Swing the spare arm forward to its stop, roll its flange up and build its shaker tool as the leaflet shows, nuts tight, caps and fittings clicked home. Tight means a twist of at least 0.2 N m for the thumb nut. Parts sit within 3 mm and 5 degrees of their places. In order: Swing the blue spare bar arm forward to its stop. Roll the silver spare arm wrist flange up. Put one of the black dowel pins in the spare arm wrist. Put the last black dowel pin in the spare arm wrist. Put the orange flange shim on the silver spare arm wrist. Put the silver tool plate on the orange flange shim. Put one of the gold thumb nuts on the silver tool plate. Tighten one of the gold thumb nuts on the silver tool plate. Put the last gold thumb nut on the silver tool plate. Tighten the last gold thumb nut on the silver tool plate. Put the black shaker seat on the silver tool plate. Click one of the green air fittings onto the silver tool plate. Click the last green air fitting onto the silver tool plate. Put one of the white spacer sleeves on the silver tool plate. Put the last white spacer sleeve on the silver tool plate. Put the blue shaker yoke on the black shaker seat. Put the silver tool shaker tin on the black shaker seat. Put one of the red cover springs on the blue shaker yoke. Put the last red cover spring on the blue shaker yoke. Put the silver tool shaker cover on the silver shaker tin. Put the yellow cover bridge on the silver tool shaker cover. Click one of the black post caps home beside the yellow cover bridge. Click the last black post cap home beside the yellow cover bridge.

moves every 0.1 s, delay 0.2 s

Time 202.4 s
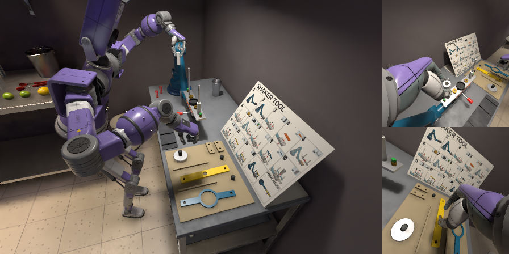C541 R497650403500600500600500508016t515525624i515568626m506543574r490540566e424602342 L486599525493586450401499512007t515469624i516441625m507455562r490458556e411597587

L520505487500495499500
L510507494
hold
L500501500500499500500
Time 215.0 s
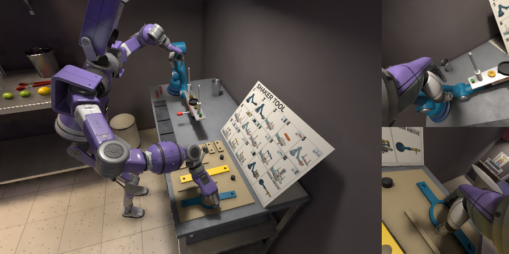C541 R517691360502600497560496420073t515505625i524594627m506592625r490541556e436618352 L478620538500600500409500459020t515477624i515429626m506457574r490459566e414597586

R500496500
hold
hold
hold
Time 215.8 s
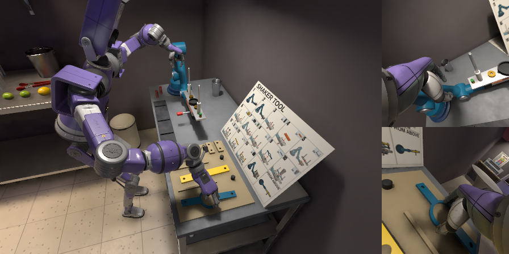C541 R518685361502600498561497421036t515528623i523584628m506575623r490544555e435615350 L478620538500600500409500459020t515477624i515429626m506457574r490459566e414597586

R502466541500487500500t499487505i501518498m500504504r500497511e507488502
R502479527500491500500t498484508i501518500m500503505
Rt498486507i501512499m500501503
Rt499499502i500503499
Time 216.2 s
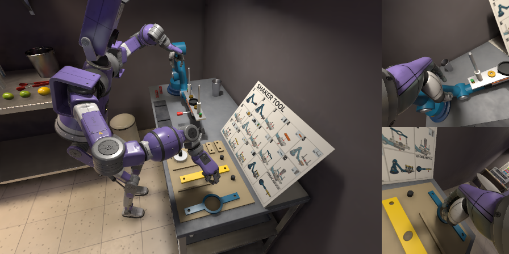C541 R518670375503600498573496432019t516540620i523583627m506566623r490541560e437611350 L478620538500600500409500459020t515477624i515429626m506457574r490459566e414597586

R500500500t500504500i500499499m500495500
Rt500505500i500496500m500496500
Rt500504500i500497500m500496501
Ri500496500m500495500
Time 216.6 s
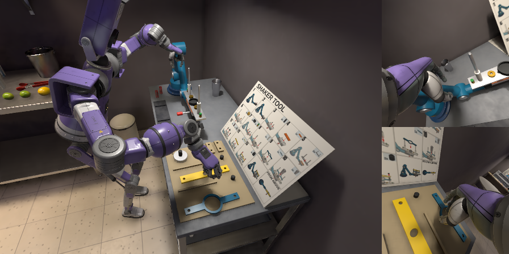C541 R518670376503600498574496432028t515534624i523590626m506563625r490541566e437611351 L478620538500600500409500459020t515477624i515429626m506457574r490459566e414597586

Rt500503500i500496500m500495500
Rt500503500m500494500
Rt500504500i500496500m500495500
Ri500496500m500495500
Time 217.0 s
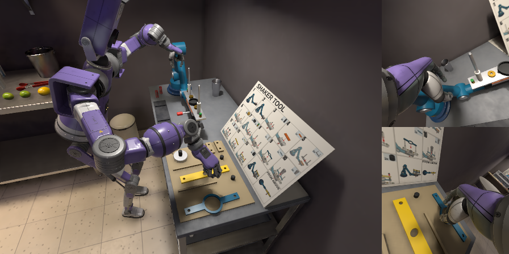C541 R518670376503600498574496432018t515538624i523584626m506558625r490541566e437611351 L478620538500600500409500459020t515477624i515429626m506457574r490459566e414597586

Rt500504500i500496500m500495500
Ri500495500
Ri501495500
Ri501495500
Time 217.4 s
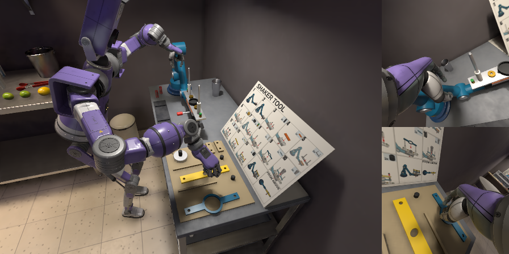C541 R518670376503600498573496432009t515542625i523580626m506552626r490541566e437611351 L478620538500600500409500459020t515477624i515429626m506457574r490459566e414597586

Ri500495500
Ri500494500
R500501498500501500500t500492500i500485500m500509499
R502504489500507500500t500486500i500493500m500513499
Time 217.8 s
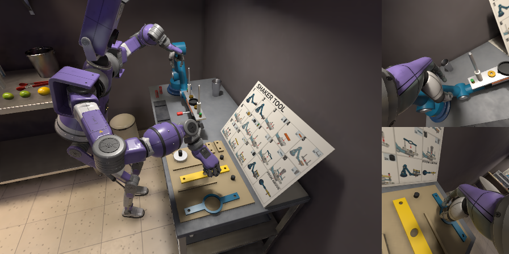C541 R518670376503600498573496432005t515542625i524573626m506551626r490541566e437611351 L478620538500600500409500459020t515477624i515429626m506457574r490459566e414597586

R503508479500513500500t499481499i500502499m500518499
R504510474500516500500t500481499i500513499m500519500
R504511473500516500500t500481500i500517500m500519500
R504511474500517501500t500481500i500518500m500519500
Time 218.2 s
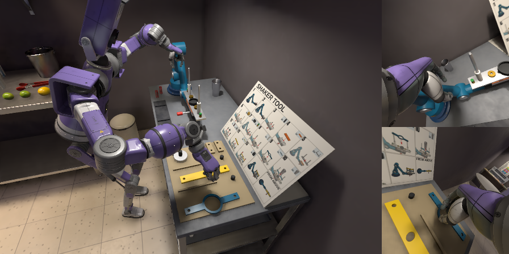C541 R519672370503600498564497424024t515527625i524567625m506566625r490541566e438612351 L478620538500600500409500459020t515477624i515429626m506457574r490459566e414597586

R504510475500517501500t500481500i500518500m500518500
R504509476500516500500t500481500i500518500m500518500
R503510478500515500500t500484499i499513500m500516500
R502516485499511500500e508504508
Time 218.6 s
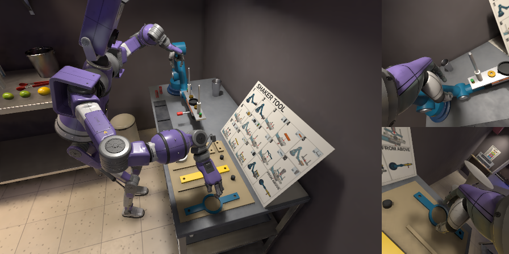C541 R521676359501600498544498410070t515505625i524590625m506590625r490541566e441615354 L478620538500600500409500459020t515477624i515429626m506457574r490459566e414597586

R502520492499506500500i500505500
R501514497t500498500
R500506499500501500500
hold
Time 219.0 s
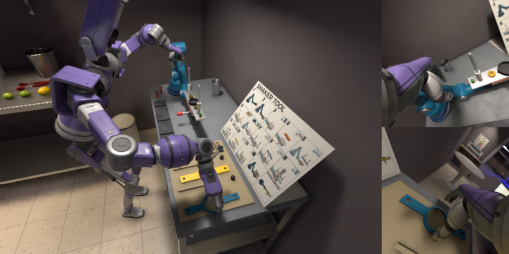C541 R521683354500600497531497405096t515492624i524602625m506602625r490541566e443617357 L478620538500600500409500459020t515477624i515429626m506457574r490459566e414597586

hold
R500509500
R499518500500500499500
R499522500
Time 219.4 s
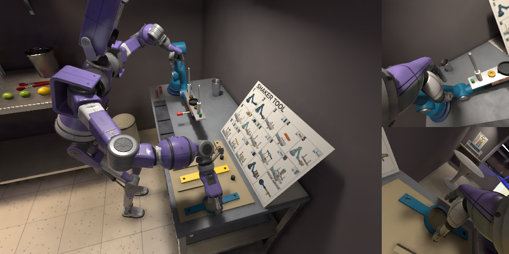C541 R522684354500600497530497405096t515491624i524602625m506603625r490541566e443618357 L478620538500600500409500459020t515477624i515429626m506457574r490459566e414597586

R500519500
R500511500
hold
hold
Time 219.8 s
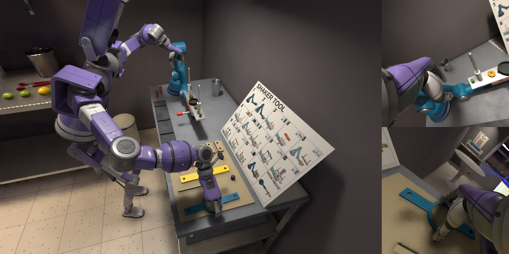C541 R521692353501600497530497405096t515491624i524602625m506603625r490541566e444621359 L478620538500600500409500459020t515477624i515429626m506457574r490459566e414597586

Rt501503500i500499500m500497500
Rt501506500i500497500m500495500
Rm500495500
Rt501508501i500501499m500495500
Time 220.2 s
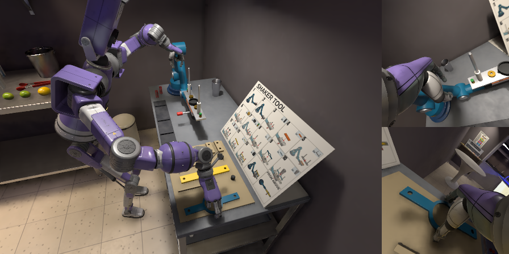C541 R521692354501600498530498405093t514492624i524599626m506600625r490541566e444621359 L478620538500600500409500459020t515477624i515429626m506457574r490459566e414597586

Rt500509501i500503498m500495500
Rt500508501m500495500
Rt500508501i500508498m500495500
Rt500508501m500495500
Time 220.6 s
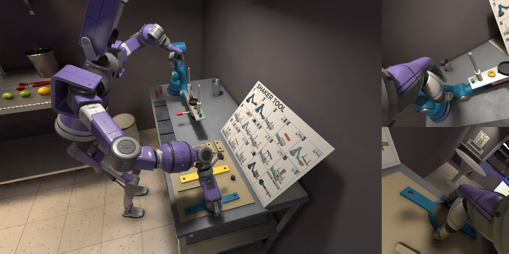C541 R521692354501600498530498405084t515495624i523595627m506594625r490541566e444621359 L478620538500600500409500459020t515477624i515429626m506457574r490459566e414597586

Rt500504501m500499500
Rt501518502i500496501m500494500r500500498
Rt502532500i500487503m500487499r500500497
Rt502543497i499482504m500482498
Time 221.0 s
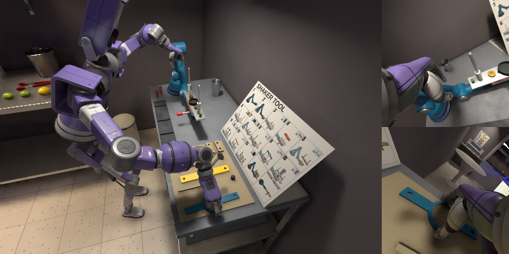C541 R521692354501600498530498405086t515496624i523602625m506593625r490541566e444621359 L478620538500600500409500459020t515477624i515429626m506457574r490459566e414597586

Rm500481497r500500497
Ri499489501m500479497r500500497
Rm500478497
Rr500500497
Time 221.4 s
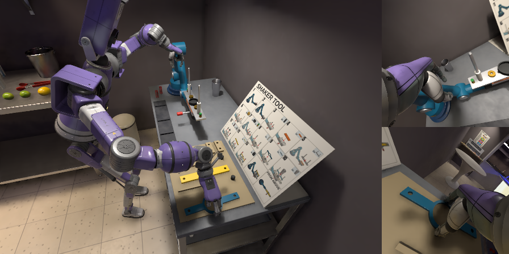C541 R521692354501600499530498405078t515501625i523594628m506594625r490541562e444621359 L478621538500600500409500459020t515477624i515429626m506457574r490459566e414597586

hold
hold
Rt501538496r500501497
R500502498
R500501498
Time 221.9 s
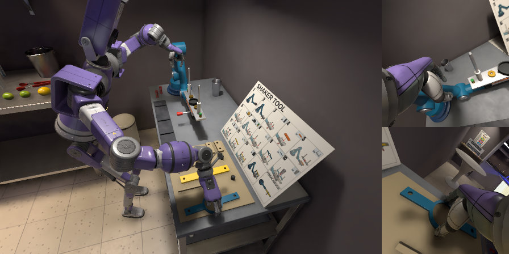C541 R521692354501600499530498405078t515501625i523593627m506593625r490541559e444621359 L478620538500600500409500459020t515477624i515429626m506457574r490459566e414597586

R500500499r500501499
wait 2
R500499500
hold
R500498500
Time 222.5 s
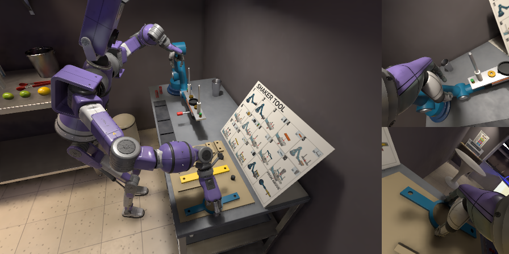C541 R521692354501600498530497405078t515501625i523594627m506594625r490543556e444621359 L478620538500600500409500459020t515477624i515429626m506457574r490459566e414597586

R500497500
R500496500
R500496500
R500496500
R500496500
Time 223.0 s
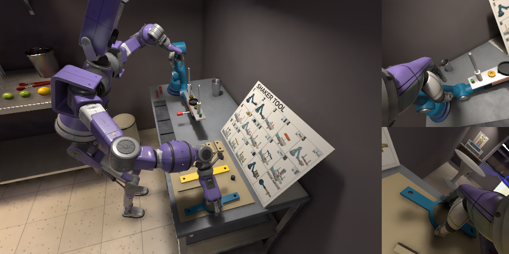C541 R521691354501600497530497405078t515501625i523594627m506594625r490543556e443620358 L478620538500600500409500459020t515477624i515429626m506457574r490459566e414597586

R500497500
hold
Rt500537496r500501499
hold
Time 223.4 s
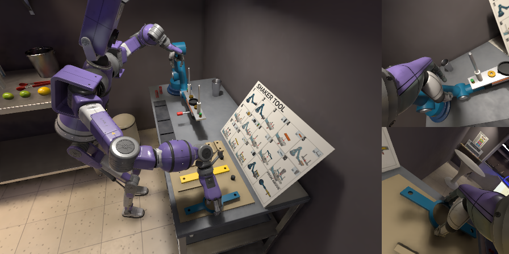C541 R521689354501600497530497405078t515501625i523594627m506594625r490543556e443620358 L478620538500600500409500459020t515477624i515429626m506457574r490459566e414597586

R500497500
R499483505500499500500
R499468512500497500500
R497462524500493500500e499483493
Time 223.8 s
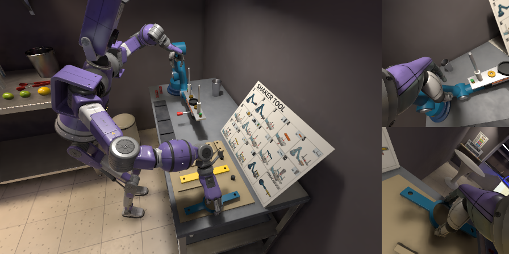C541 R521686354501600497531497405078t514501625i523594627m506594625r490543555e443619357 L478621538500600500409500459020t515477624i515429626m506457574r490459566e414597586

R497461536500490500500e500483495
R496462541500489501500e503486499
R496462543500489501500e506487502
R496463542500489501500
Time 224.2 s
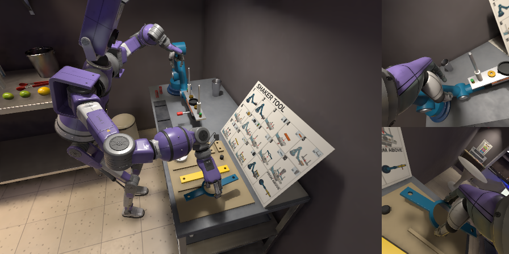C541 R520670368502600497543497410078t514501625i523594627m506594625r490543555e443612355 L478620538500600500409500459020t515477624i515429626m506457574r490459566e414597586

R496463543501488501500
R496463543501488501500
R496462543500488500500
R496464543500488501500e514486512
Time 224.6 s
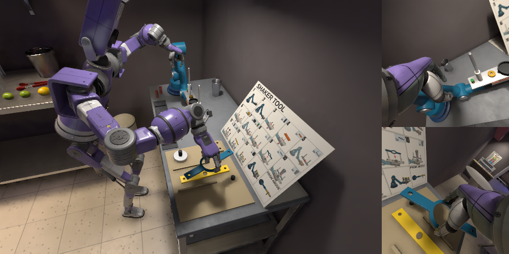C541 R518654386502600498558497418078t514501625i523594627m506594625r490543555e446607357 L478620538500600500409500459020t515477624i515429626m506457574r490459566e414597586

R496465545500487501500e515484514
R496467546500486501500e516485517
R496467546501485500500e515486517
R495468547501484500500e515484519
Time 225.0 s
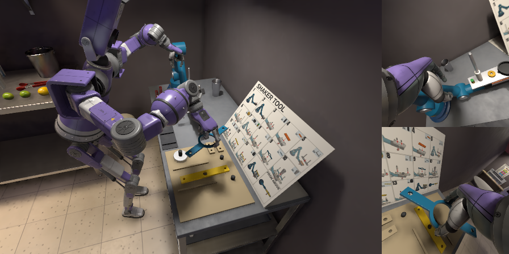C541 R517639405502600498572497431078t514501625i523594627m506594625r490543555e453601363 L478620538500600500409500459020t515477624i515429626m506457574r490459566e414597586

R495468547500484500500e514476520
R495468547500484500500e512467521
R495468547500484501500e511468523
R495467547501485501500e511473526
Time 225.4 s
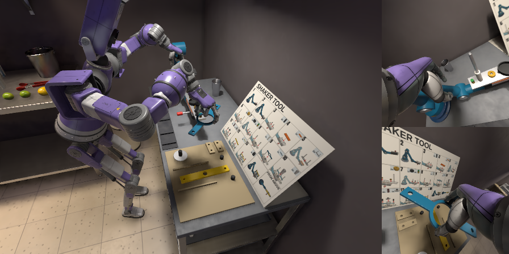C541 R515625425502600498586497449078t514501625i523594627m506594625r490543555e459591372 L478620538500600500409500459020t515477624i515429626m506457574r490459566e414597586

R495468546501485500500
R494470548500484500500
R493474548500484500500
R491481552501482500500
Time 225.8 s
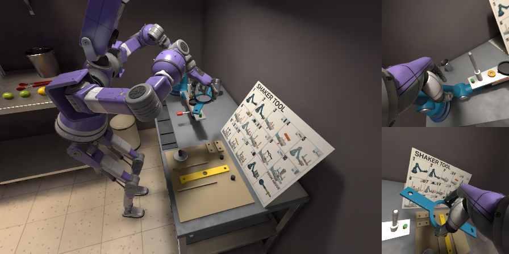C541 R513612445502600499596498470078t514501625i523594627m506594625r490543555e463582383 L478621538500600500409500459020t515477624i515429626m506457574r490459566e414597586

R490489553501482500500t502536496i499488501e507490531
R488494555500482500500
R487496555500482500500
R486498555501482500500
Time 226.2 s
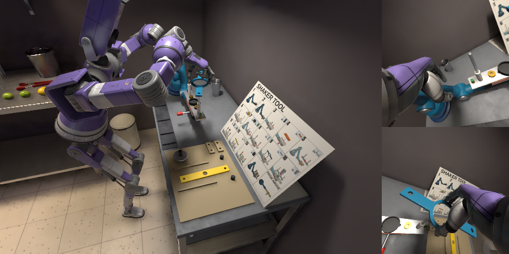C541 R509606468502600499600498496077t514501625i523594627m506594625r490543555e467578397 L478620538500600500409500459020t515477624i515429626m506457574r490459566e414597586

R487499552501483500500
R490506540500487500500
R493512526500491500500e502504515
R497509512501495500500
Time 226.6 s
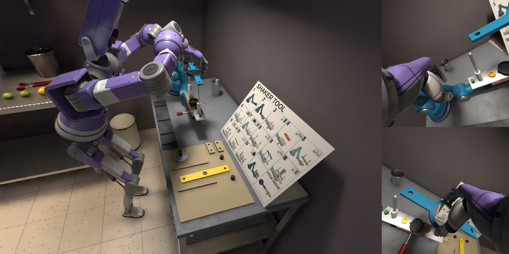C541 R503607489501600499598499520077t514501625i524594627m506594625r490543555e469578412 L478621538500600500409500459020t515477624i515429626m506457574r490459566e414597586

hold
hold
hold
R500502501500501500500
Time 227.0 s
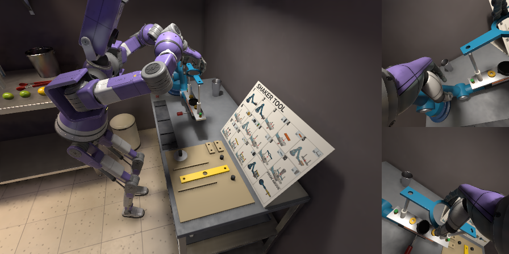C541 R503609493501600500597499525077t514501625i524594627m506594625r490543555e469579413 L478620538500600500409500459020t515477624i515429626m506457574r490459566e414597586

R500505501499501499500
R500507501
R500508501
R500509500
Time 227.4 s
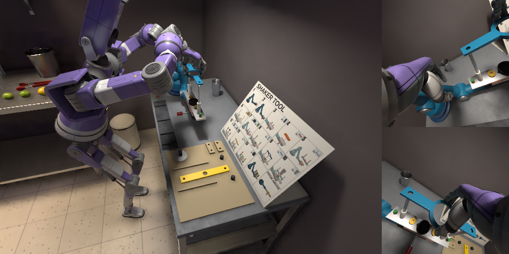C541 R503611493502600499597498524077t514501625i524594627m506594625r490543555e469580413 L478621538500600500409500459020t515477624i515429626m506457574r490459566e414597586

R500509500
R500505500
hold
hold
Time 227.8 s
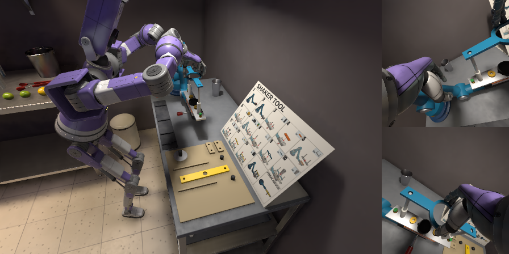C541 R503614493502600499597498524077t514501625i524594627m506594625r490543555e470582413 L478621538500600500409500459020t515477624i515429626m506457574r490459566e414597586

hold
R500506500
R500513500
R500520500
R500524500
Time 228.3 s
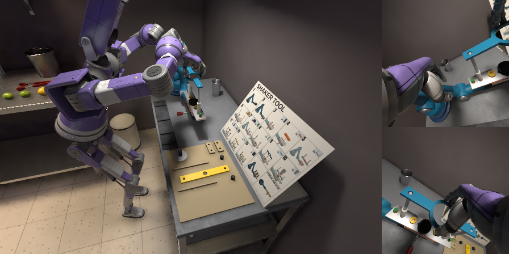C541 R503616493502600499597498524077t514501625i524594627m506594625r490543555e470583413 L478620538500600500409500459020t515477624i515429626m506457574r490459566e414597586

R500526500
R500525500e501509497
R500526500e501509497
R500524500e501511498
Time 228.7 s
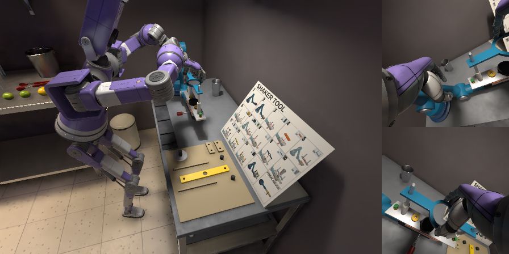C541 R503626493502600499597498524077t514501625i524594627m506594625r490543555e471589412 L478620538500600500409500459020t515477624i515429626m506457574r490459566e414597586

R500521500
R500515500
R500513500
R500509500
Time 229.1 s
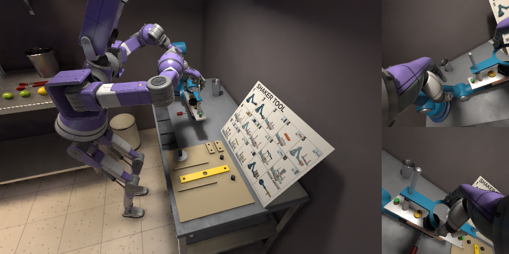C541 R503636493502600499597498524077t515501625i524594627m506594625r490543555e471593411 L478620538500600500409500459020t515477624i515429626m506457574r490459566e414597586

R500505500
hold
hold
R500501500t500518500i499494501m501488499
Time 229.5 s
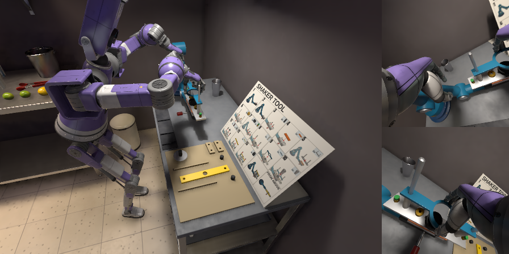C541 R503639493502600499597498524077t515501625i524594627m506594625r490543555e471595411 L478620538500600500409500459020t515477624i515429626m506457574r490459566e414597586

Rt500499500i500499500m500499500
Ri500501500m500501500
Rt500499500i500502500m500502500
Rt500499500i500502500m500502500
Rt500498500i500502499m500502500
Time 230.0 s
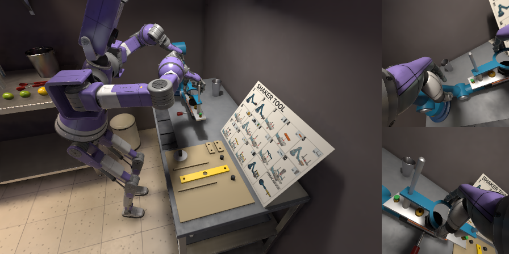C541 R503639493502600499597498524082t514498624i524596627m506596625r490543555e471595411 L478621538500600500409500459020t515477624i515429626m506457574r490459566e414597586

Rt500492500i500505499m500507500r500498504
Ri500507498r500497506
Ri500510497r500498507
Rt501499500i500507498r500499506
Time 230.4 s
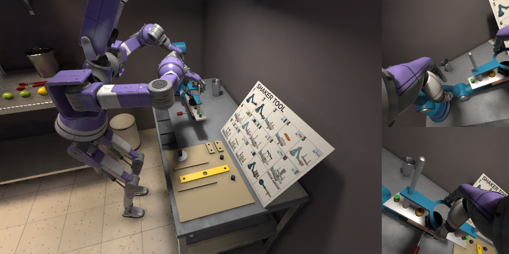C541 R503639493502600499597498524094t514491624i524599627m506602625r490542559e471595411 L478620538500600500409500459020t515477624i515429626m506457574r490459566e414597586

Rr500500505
Ri500501500
Ri500498500r500500502
hold
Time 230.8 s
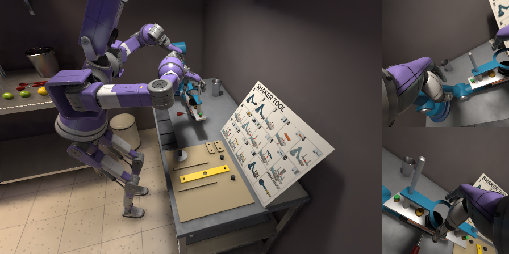C541 R503639493502600499597498524096t515490624i524605624m506603625r490541565e471595411 L478620538500600500409500459020t515477624i515429626m506457574r490459566e414597586

Ri500499500
Lt500501500i500498500m500500501
Lt500508501i501490501m499499511
Lt500521501i503479501m498485535
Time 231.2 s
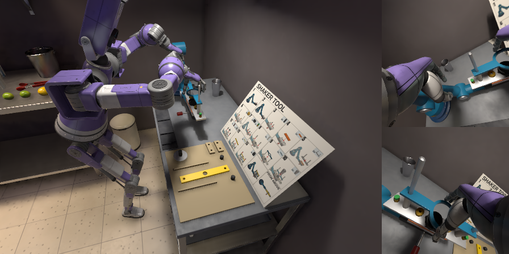C541 R503639493502600499597498524095t515491624i523599626m506603625r490541566e471595411 L478620538500600500409500459020t515477624i515428626m506457574r490459566e414597586

Lt500529500i506472499m498463547
Lt500527498i505476498m499442539
Li506486497m502455518
Li504494499m502473502
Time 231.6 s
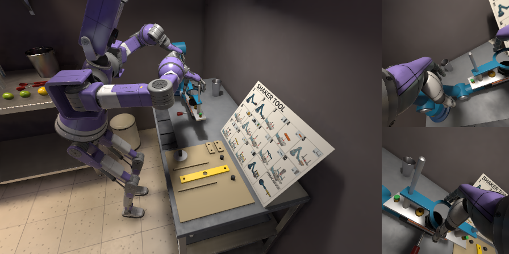C541 R503639493502600499597498524095t515491624i523598627m506603625r490541566e471595411 L478620538500600500409500459078t515505625i520400626m504424622r490459566e414597586

Lm502488499
hold
hold
hold
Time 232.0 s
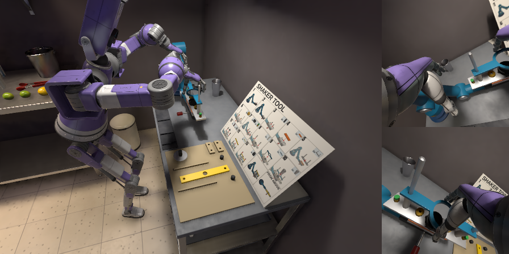C541 R503639493502600499597498524095t515491624i523598627m506603625r490541566e471595411 L478620538500600500409500459096t515512623i524394624m506395625r490459566e414597586

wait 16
R495488494500498501500 L515500506500496500500t500497501i500504501m500502500
R489477487500495501500 L530501513500492500500m500504500
R482480475500490500500 L541501516500489500500
R474488464500486500500 L547501519500487500500m500502500
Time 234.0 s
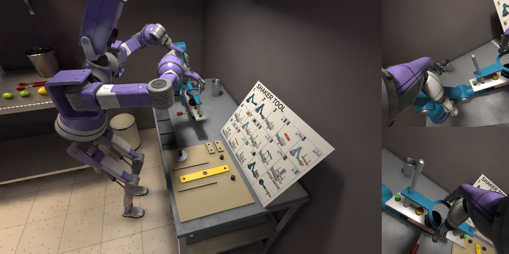C541 R500634491502600500596499527095t515491624i523598627m506603625r490541566e471593408 L484621540500600500411500454096t515510624i524397625m506396625r490459566e418598585

R472497456500485501500e489501447 L549501519501487500500
R473504455500486502500e484504445 L548501519501488499500e531503485
R477513455499486502500e479511445 L548501519501489499500e530500484
R482520457500485501500e475515447 L549500519501490499500e529498481
